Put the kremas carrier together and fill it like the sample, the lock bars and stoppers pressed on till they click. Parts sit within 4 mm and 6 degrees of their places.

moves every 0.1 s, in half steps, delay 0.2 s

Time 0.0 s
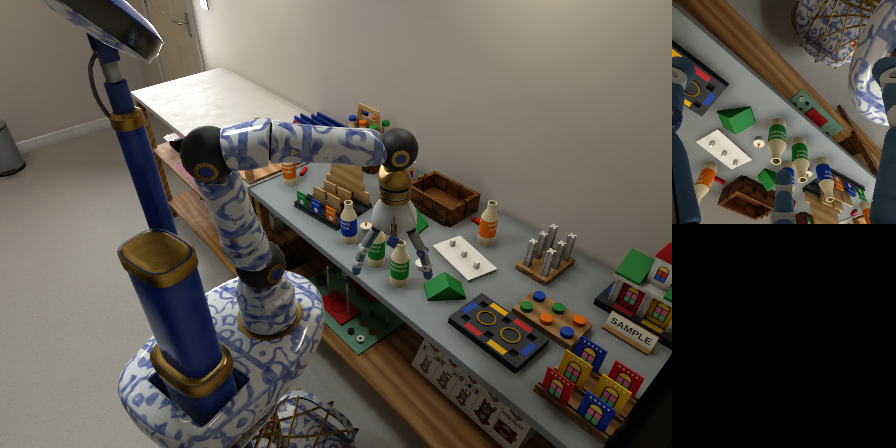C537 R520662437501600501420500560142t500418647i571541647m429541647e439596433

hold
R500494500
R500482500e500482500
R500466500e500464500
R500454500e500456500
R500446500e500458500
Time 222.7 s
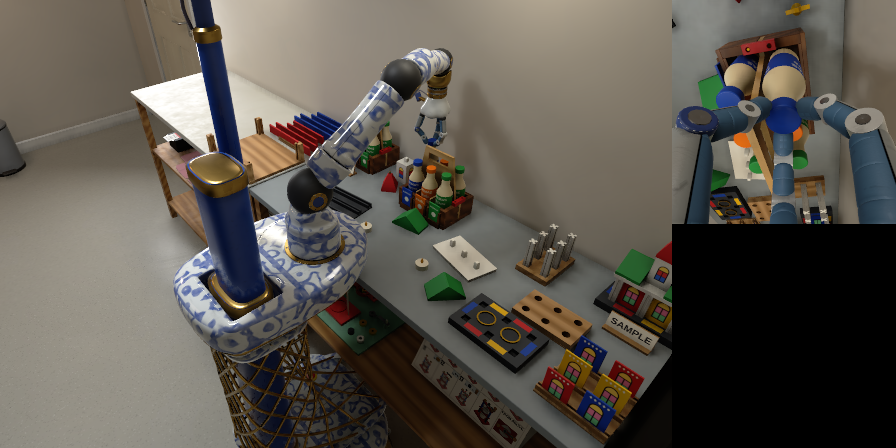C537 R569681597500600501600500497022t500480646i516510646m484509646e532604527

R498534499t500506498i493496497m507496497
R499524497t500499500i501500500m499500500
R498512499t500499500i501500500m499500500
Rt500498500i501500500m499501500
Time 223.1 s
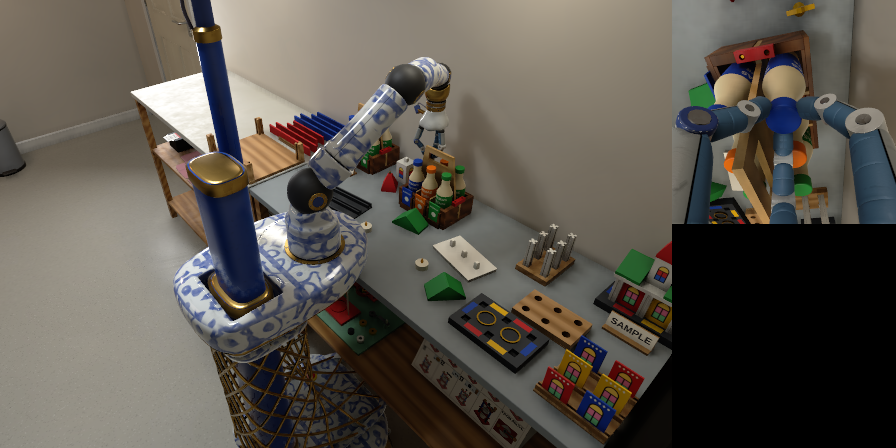C537 R569690597500600501600500497024t500480646i517511646m483509646e534606527

R500500500t500498500i502501500m499501500
Rt500497499m498501499
Ri502501499m498501499
Rt500499500
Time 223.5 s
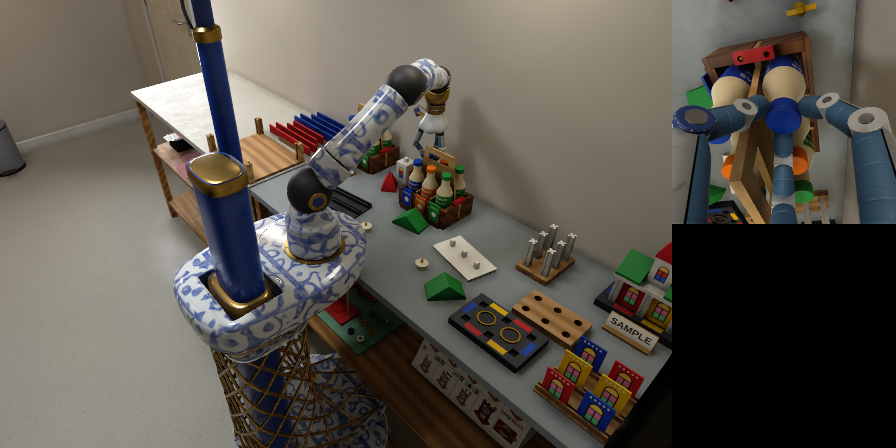C537 R569691597500600501600500497029t500477646i519512646m480511646e534606527

R500496500t500498500i503502500m497502500
R500472500t500493501i508504501m492505501
R500444500t500492501
R500420500
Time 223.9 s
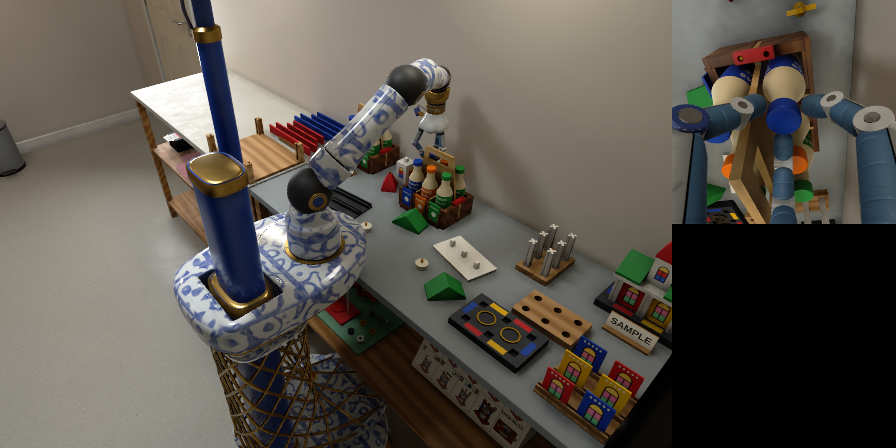C537 R569689597500600501600500497037t500473646i523514646m477513646e534605527

R502406501
R500408500m499501500
R500420500
R500438500
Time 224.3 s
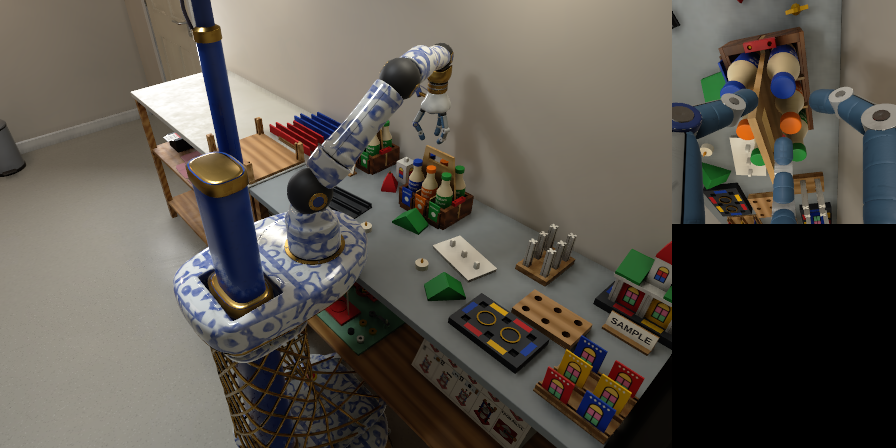C537 R569670597501600501600499497048t500467647i528516647m472516647e530600526

R500456500
R500478500
hold
hold
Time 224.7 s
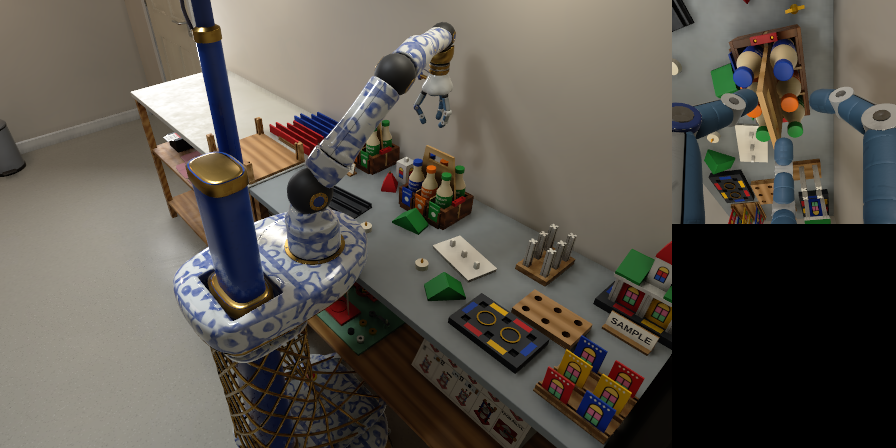C537 R569660597500600501600500497049t500467647i528516647m471516647e528599527

hold
hold
hold
hold
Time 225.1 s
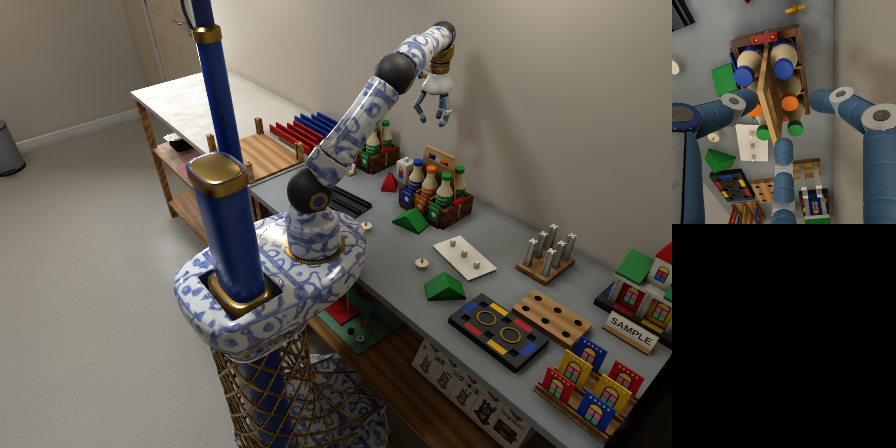C537 R569660597500600501600500497049t500467647i528516647m471516647e528599527

hold
hold
hold
hold
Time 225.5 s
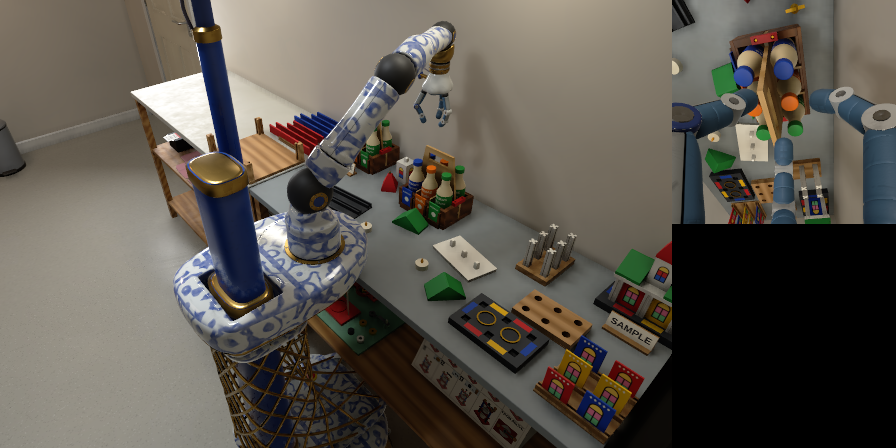C537 R569660597500600501600500497049t500467647i528516647m471516647e528599527

done
